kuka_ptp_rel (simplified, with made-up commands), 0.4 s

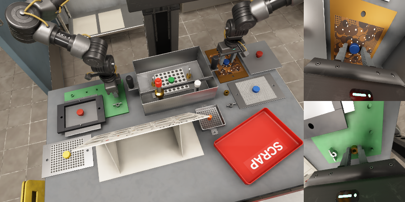R joints 97 44 -124 121 -62 -10 70, 418 -306 25, 0 1 -100, -100 -6 0, 21. L joints 95 34 -125 135 -63 -19 10, 349 244 18, 0 0 -100, 7 -100 0, 41. Torso joints 764. Base. Camera 996 -152 865, -51 0 -86, 16 98 -9

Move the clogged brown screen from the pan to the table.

R: PTP_REL {A1 0.00, A2 0.07, A3 0.00, A4 0.08, A5 0.00, A6 -0.06, A7 0.00}
R: GRIP(0.2)
L: PTP_REL {A1 1.61, A2 0.10, A3 0.47, A4 1.28, A5 -0.61, A6 1.30, A7 1.22}
L: GRIP(45.6)
